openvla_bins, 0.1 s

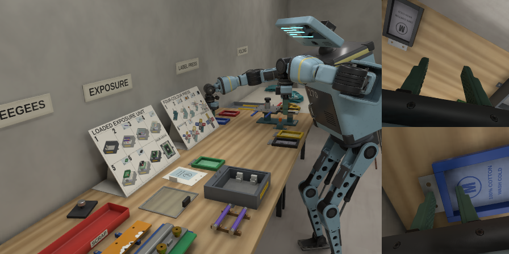R 138 -56 2065, 7 95 32, 88 9 -47, 32. L 441 -78 1396, 7 95 31, -24 32 -92, 52. Base. Camera 609, -6 -95 -31

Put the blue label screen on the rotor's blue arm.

128 128 128 128 128 128 1 128 128 128 128 128 128 121 128 128 128
